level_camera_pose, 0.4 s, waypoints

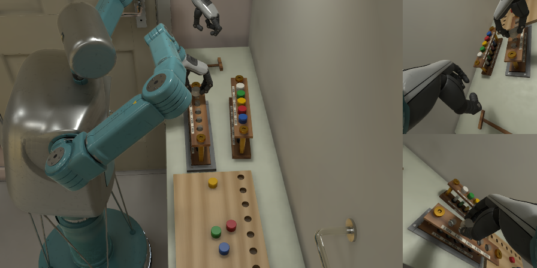R -13 907 1087, -1 100 -1, 100 1 0, 21, tips 14 29 124, 21 63 125, 5 66 125. L 23 855 1326, 0 100 0, -81 0 59, 19, tips 17 -23 106, 17 -71 107, 6 -43 75. Base. Camera 1066, 0 72 70, 100 0 0
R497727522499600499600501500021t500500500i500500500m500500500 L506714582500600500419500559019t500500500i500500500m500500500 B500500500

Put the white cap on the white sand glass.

R497730528500600500600500507006t503515496i499490497m500496498 Lt501500500
